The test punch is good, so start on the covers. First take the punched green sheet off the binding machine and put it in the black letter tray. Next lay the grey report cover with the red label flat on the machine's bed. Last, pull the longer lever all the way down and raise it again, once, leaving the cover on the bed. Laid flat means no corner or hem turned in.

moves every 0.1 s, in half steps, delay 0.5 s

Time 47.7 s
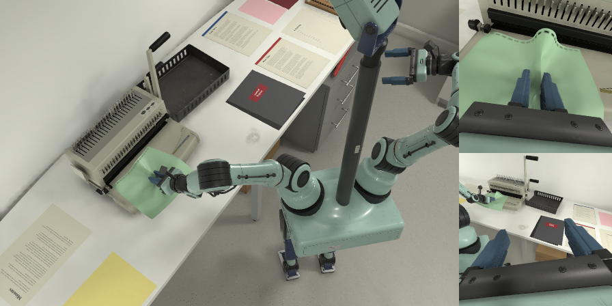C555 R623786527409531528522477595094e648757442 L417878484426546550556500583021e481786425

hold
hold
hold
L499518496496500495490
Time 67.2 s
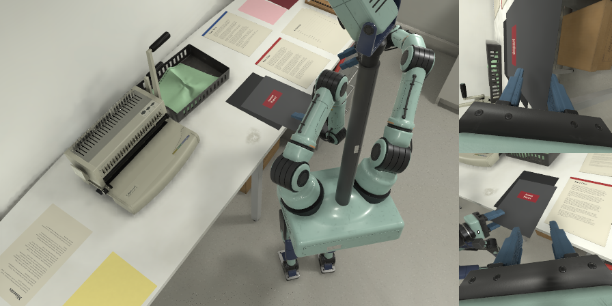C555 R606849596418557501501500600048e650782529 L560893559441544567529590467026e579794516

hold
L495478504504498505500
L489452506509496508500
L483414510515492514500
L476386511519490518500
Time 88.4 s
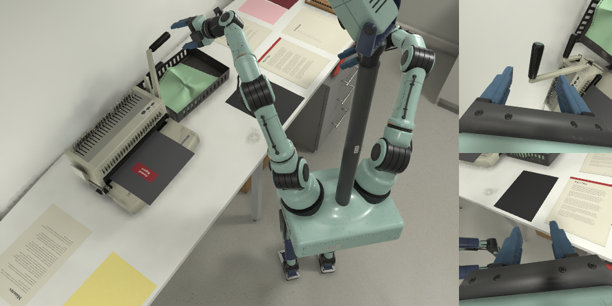C555 R606849596418557501501500600048e650782529 L450783571419549533540587471073e515759479

hold
hold
hold
hold
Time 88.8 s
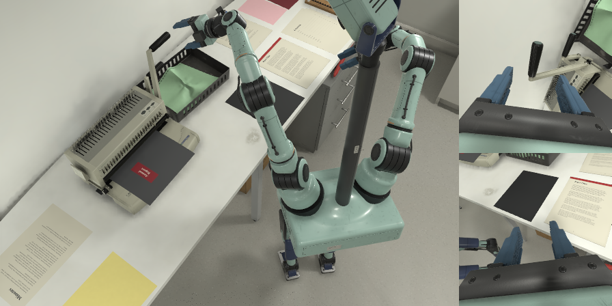C555 R606849596418557501501500600048e650782529 L452783570419549533541587471073e515759478

hold
hold
hold
hold
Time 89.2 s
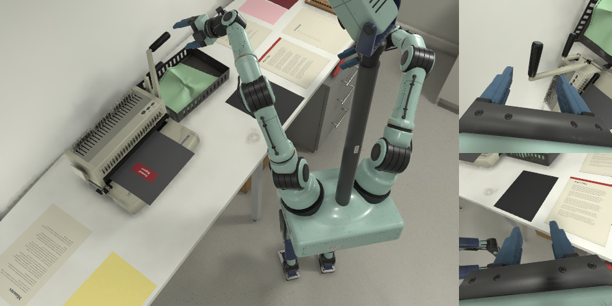C555 R606849596418557501501500600048e650782529 L452783570419549532541587471073e515759478

hold
hold
hold
hold
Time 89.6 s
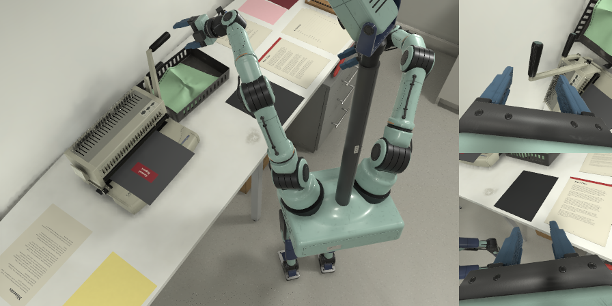C555 R606849596418557501501500600048e650782529 L452783570419549532541587471073e515759478

done
